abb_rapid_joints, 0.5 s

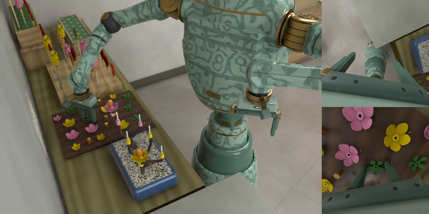R joints 42 68 -67 80 96 -71 21, 394 -494 26, 0 1 -100, 19 -98 -1, 52. L joints 107 60 -108 143 -122 97 -103, 294 222 261, 0 0 -100, 41 -91 0, 110. Torso joints 387. Base. Camera 1011 473 949, -59 -51 -63, -62 79 -6
T_ROB_R: MoveAbsJ [42.2,68.0,-67.2,80.3,95.7,-71.5,21.0], vmax, fine, tool0;
T_ROB_R: g_MoveTo 52.5;
T_ROB_L: MoveAbsJ [106.9,60.2,-107.9,143.3,-121.8,97.3,-103.1], vmax, fine, tool0;
T_ROB_L: g_MoveTo 110.0;
Set_torso [387.4];
Set_base [0.0,0.0,0.0];

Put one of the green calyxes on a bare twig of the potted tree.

T_ROB_R: MoveAbsJ [42.2,67.9,-67.2,80.4,95.7,-71.6,21.1], vmax, fine, tool0;
T_ROB_R: g_MoveTo 44.7;
Set_base [0.3,0.1,0.0];
